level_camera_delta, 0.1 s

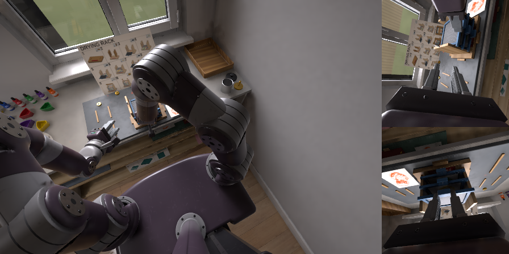R -222 635 415, -29 78 56, -90 -1 -45, 27. L -345 588 312, 3 45 89, 21 87 -44, 30. Base. Camera 786, 0 88 47, 100 0 0

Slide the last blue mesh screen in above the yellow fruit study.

R497501508500500500490 L500500500500500500500 B500500500
